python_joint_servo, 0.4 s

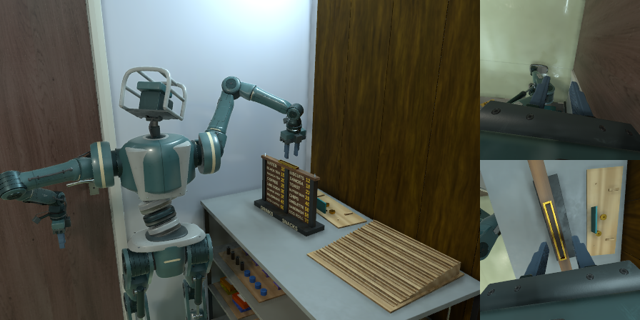R joints 149 24 69 106 50 76 -145, 50 -603 320, 18 -3 -98, 21 -98 6, 42. L joints 83 114 -126 135 -122 59 -61, 168 413 6, 1 1 -100, 100 -1 1, 36. Torso joints 399. Base. Camera -1613 217 918, 90 -31 -32, -33 -94 -1
right.servo_j([2.600, 0.417, 1.213, 1.844, 0.865, 1.318, -2.534])
right.gripper.move(0.042)
left.servo_j([1.454, 1.994, -2.204, 2.362, -2.124, 1.036, -1.073])
left.gripper.move(0.036)
torso.move(0.399)
base.move(0.000, 0.000, 0.000)

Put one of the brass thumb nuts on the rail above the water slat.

right.servo_j([2.475, 0.634, 1.240, 1.484, 1.019, 1.414, -1.847])
left.servo_j([1.453, 1.995, -2.204, 2.361, -2.122, 1.034, -1.076])
